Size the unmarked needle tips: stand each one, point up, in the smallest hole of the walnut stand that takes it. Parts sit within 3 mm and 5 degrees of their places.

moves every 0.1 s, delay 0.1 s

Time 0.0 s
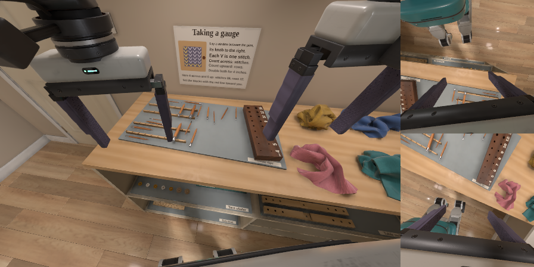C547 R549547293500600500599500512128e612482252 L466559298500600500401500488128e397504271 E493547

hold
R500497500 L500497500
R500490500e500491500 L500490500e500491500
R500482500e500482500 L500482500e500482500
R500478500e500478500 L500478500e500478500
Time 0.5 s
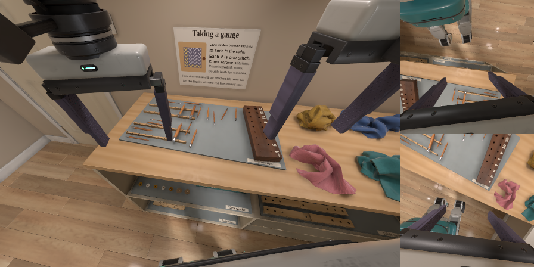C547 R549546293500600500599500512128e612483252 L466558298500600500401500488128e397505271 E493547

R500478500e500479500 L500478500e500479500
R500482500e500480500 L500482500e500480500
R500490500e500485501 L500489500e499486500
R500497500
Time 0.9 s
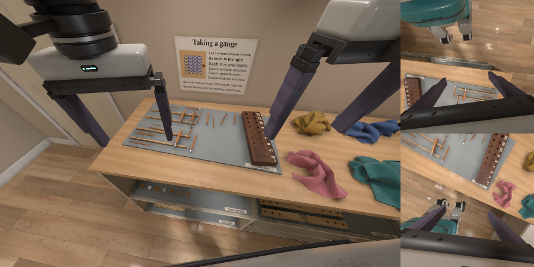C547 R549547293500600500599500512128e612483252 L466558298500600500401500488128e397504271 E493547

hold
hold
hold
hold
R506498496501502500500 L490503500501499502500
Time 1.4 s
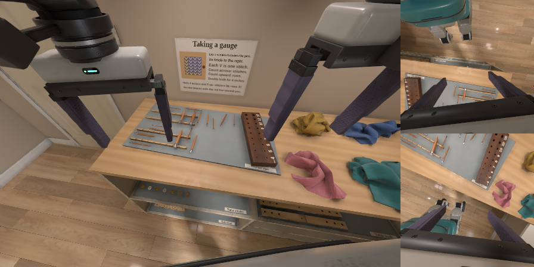C547 R549547293500600500599500512128e612482252 L466559298500600500401500488128e397504271 E493547

R513497491503505499500 L479505501502498503500
R519499485505508499500 L468507500504498503500
R523502483505510500500 L459509500505498503500
R522508487505512501500 L456509500505499501500
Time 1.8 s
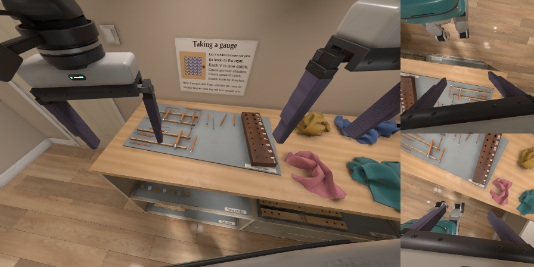C547 R553547291500600503600499507128e617485246 L460560298497600502401498486128e391506268 E493547

R519514494505512502500 L457508500506500498500
R514518504504511504500 L457506499507502494500
R509518511503509505500 L458502498508504492500
R504511509502506504500 L458498498509505492500
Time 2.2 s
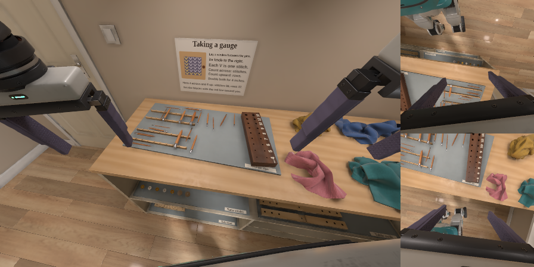C547 R562552287497599512599504488128e627498240 L438564298501599513401503486128e375515252 E493547

R502504503 L461495499509505493500
L476496499506503496500
L492498499
hold
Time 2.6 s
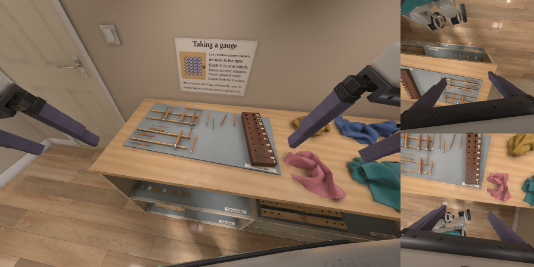C547 R563555289494599514598508482128e630503241 L423563297513596525401515494128e366526231 E493547

hold
L501506509502501500500
L501513519506502499500
L502520531510503499500e499504497
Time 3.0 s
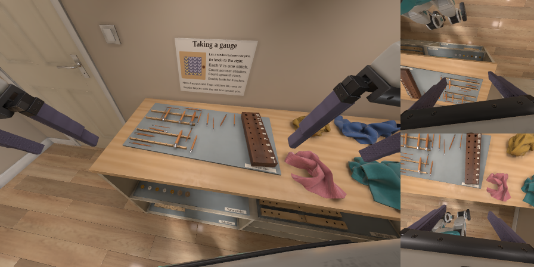C547 R563555289495599514598508482128e630503241 L423564299513596526401514495128e366526231 E493547

L502524539513504500500
L502524541516505500500
L502523540517506500500
L501518536518507501500
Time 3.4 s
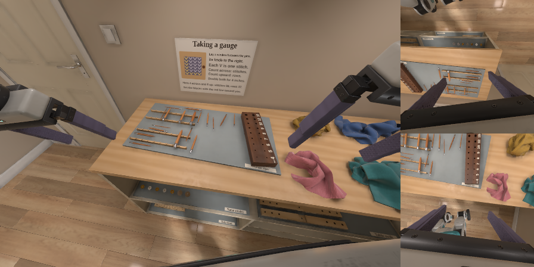C547 R563555289495599514598508482128e630503241 L424574314515590542401515503128e365529231 E493547

L502513532518507502500
L503510528517507503500
L503506525517508503500
L503502521517508503500
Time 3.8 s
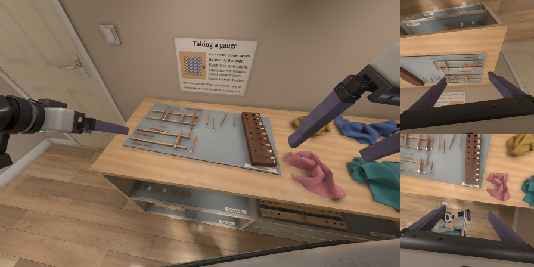C547 R563555289495599514598508482128e630503241 L425580329518577561402510517128e365533230 E493547

L504500518516508503500
L505497515516509503500
L506495512516509503500
L507492509516509504500
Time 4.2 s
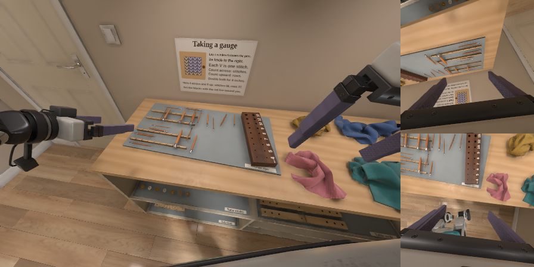C547 R563555289495599514598508482128e630503241 L426581337524562575405499531128e364536227 E493547

L507490506515509504500
L508489504515509504500
L509489502514510504500
L509487499514510504500
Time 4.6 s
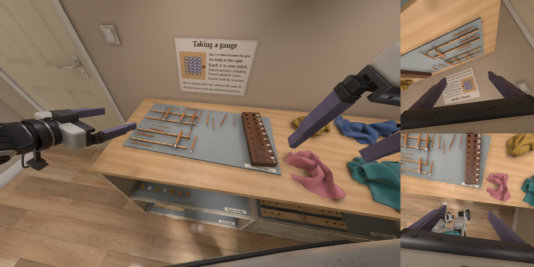C547 R563555289495599514598508482128e630503241 L430577340532545584411485542128e364538224 E493547

L509486497514510505500
L510486494514511505500
L510485492513511505500
L510486490513511505500
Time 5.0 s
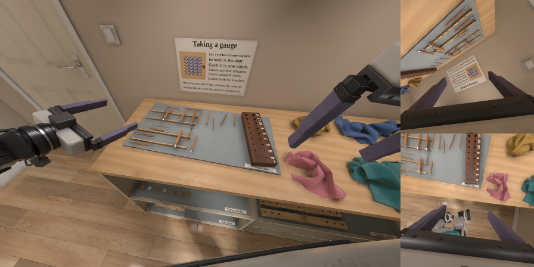C547 R563555289495599514598508482128e630503241 L434572339541531585419470550128e364539220 E493547

L511486488513511506500
L511487486512512506500
L511488484511512506500
L510489483511512507500
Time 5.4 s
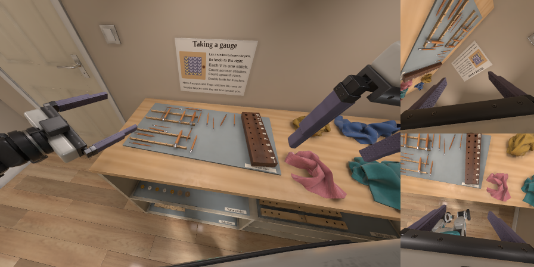C547 R563555289495599514598508482128e630503241 L439565333555518581433451556128e364539215 E493547

L510489481511512508500
L509491479510512508500
L508493478510513508500
Re500500500 L507494478509513509500e501493491
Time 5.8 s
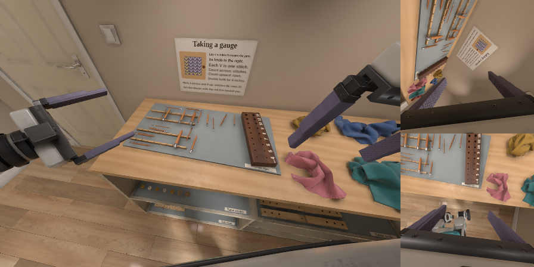C547 R563555289495599514598508482128e630503241 L443560325568513572451435558128e364538210 E493547

L505496477508512510500
L505499475507513511500
L502499475507513511500
L499502476506512512500
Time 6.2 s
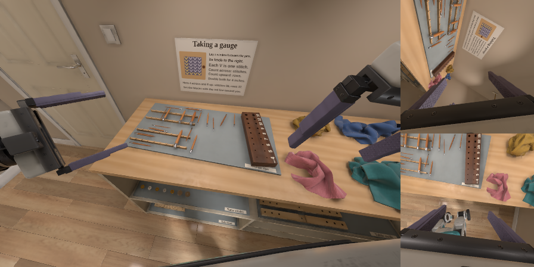C547 R563555289495599514598508482128e630503241 L446559314578515560473422556128e364535206 E493547

L497503476505511513500
L494504476504511513500
L491505477503511514500
L488505478502510515500
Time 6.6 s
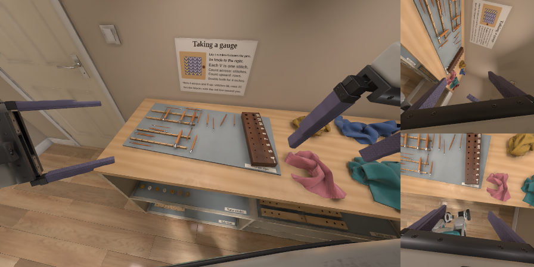C547 R563555289495599514598508482128e630503241 L445560305583525549495415552128e366532200 E493547

L485506479502508516500
L481506480501507516500
L479505481500506516500
L475503482499505517500
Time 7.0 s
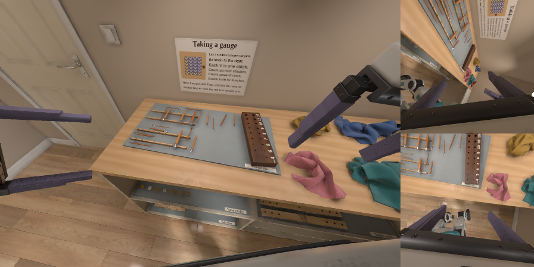C547 R563555289495599514598508482128e630503241 L437563294580546538525416548128e367529195 E493547

L472502483499504518500
L470500485499502518500
L468497486499500518500e504498490
L466494486499499517500
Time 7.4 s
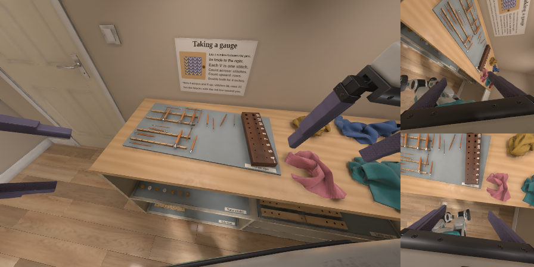C547 R563555289495599514598508482128e630503241 L425563287567566533549427547128e369526190 E493547

L467492487498498516500
L480495492498498510500
L494499498
hold
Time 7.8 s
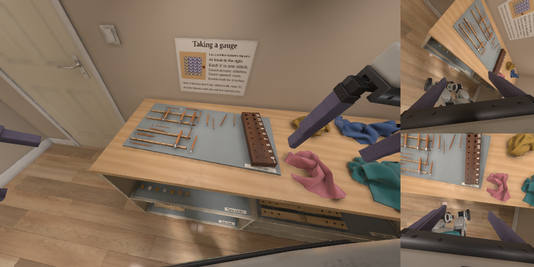C547 R563555289495599514598508482128e630503241 L413561282550580534563440550128e371525186 E493547

hold
hold
hold
L485494494500498507500
L469487488500495515500
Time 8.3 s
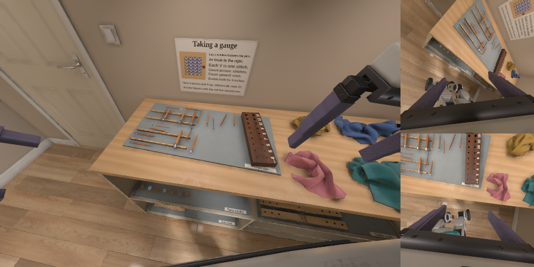C547 R563555289495599514598508482128e630503241 L413561281550580533563440550128e371525187 E493547

L463481485500493517500
L466481485499492515500
L479488491499495509500
hold
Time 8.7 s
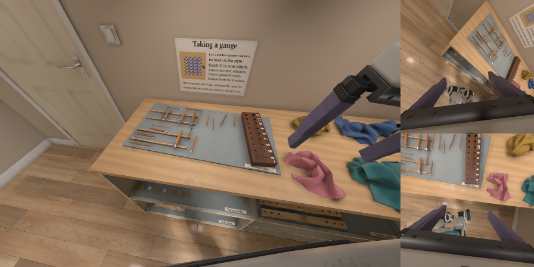C547 R563555289495599514598508482128e630503241 L398554276527589537569456557128e374522181 E493547

hold
L500501500500500500500
L500500500
hold
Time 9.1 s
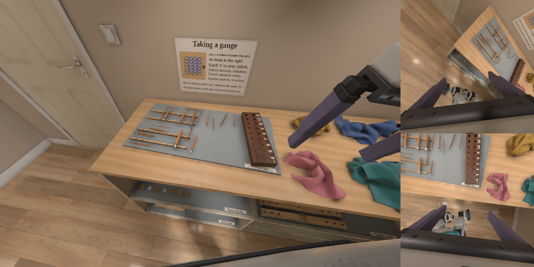C547 R563555289495599514598508482128e630503241 L396553275524590537570458558128e374521181 E493547

B501500494
B502500484
B503500472
L501500501 B505500462
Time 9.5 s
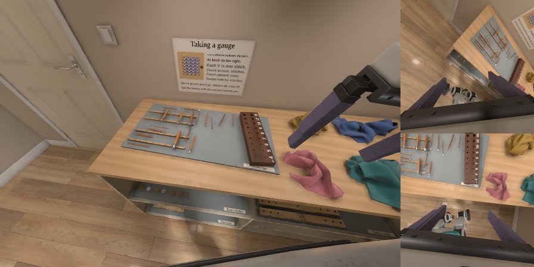C547 R563555289495599514598508482128e630503241 L396553275524590537570458558128e375521181 E493547

B506500452
R500500500 B507500444
R501500499 B508499436
L501500500 B509499430
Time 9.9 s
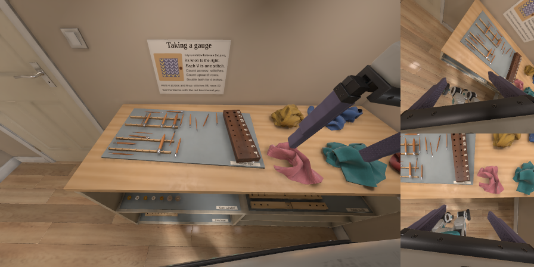C547 R563555289495599514598508482128e630503241 L397553275524590537570458558128e374521181 E493547

L501500501 B509499426
B510500424
L500500500 B510500424
B509499424
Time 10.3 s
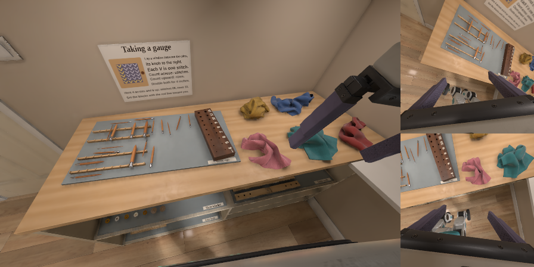C547 R564555289494599514598508482128e630503241 L397553275524590536570458558128e374521182 E493547

B509499427
B509499431
B508500437
B507500445
